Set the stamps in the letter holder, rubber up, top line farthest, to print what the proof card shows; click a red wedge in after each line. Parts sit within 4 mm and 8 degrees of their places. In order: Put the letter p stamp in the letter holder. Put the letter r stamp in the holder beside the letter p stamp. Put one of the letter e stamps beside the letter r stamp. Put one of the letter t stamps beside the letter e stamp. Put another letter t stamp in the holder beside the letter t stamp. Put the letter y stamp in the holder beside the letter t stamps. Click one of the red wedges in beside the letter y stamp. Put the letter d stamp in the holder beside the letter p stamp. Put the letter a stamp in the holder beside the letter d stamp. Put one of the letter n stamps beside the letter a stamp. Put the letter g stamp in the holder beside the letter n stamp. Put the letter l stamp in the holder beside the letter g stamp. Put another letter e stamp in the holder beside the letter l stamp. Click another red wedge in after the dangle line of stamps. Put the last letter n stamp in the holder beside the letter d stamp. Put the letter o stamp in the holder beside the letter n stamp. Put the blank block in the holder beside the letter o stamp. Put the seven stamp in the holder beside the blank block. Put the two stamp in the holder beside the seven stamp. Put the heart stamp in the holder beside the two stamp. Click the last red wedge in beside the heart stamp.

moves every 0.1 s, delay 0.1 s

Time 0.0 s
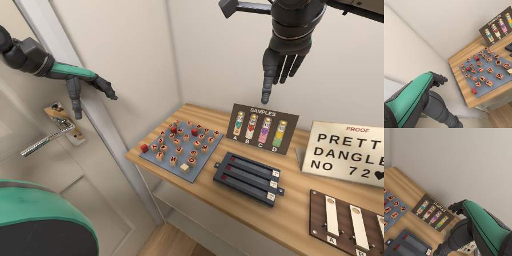C539 R546540337500600500547500588096t515488623i521606624m504606625r487607622l472604602e590520257 L426547348500600499453499412096t515512623i521394624m504394625r487393622l472396602e385555273 E528529

hold
R500497499 L500497499
R499491499e499485495 L499491499e503498503
R499483499e498472492 L499484499501500500500e504493505
R500475498501500500500e497467491 L499477498e504486505
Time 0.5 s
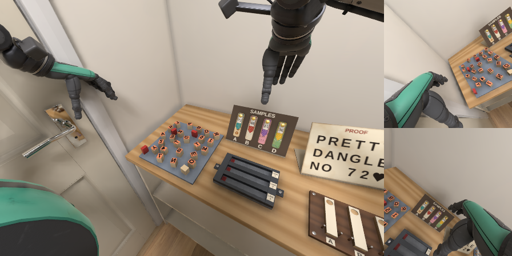C538 R546540338500600499547500588096t515488623i521606624m504606625r487607622l472604602e590521257 L426547349500600500453500412096t515512623i521394624m504394625r487393622l472396602e386557275 E528529

R500474498e496469492 L499475498e503482505
R499474499e495468492 L500473500e502478504
R500480500e495472493 L501479500e501480501
R500481500e496475494 L501481500e501481500
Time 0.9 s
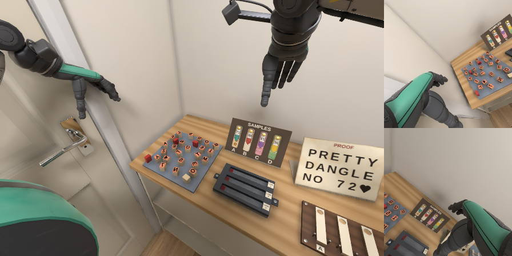C536 R549539342500600500547500588096t515488623i521606624m504606625r487607622l472604602e590517257 L429547353500600500452500412096t515512623i521394624m504394625r487393622l472396602e390560281 E528529

R501480500e496475494 L500480500e501481500
R500480500e496475495 L500480500e501481500
R500481500e495476495 L500481500e501481499
R500479500e495475495 L500478500e501479500
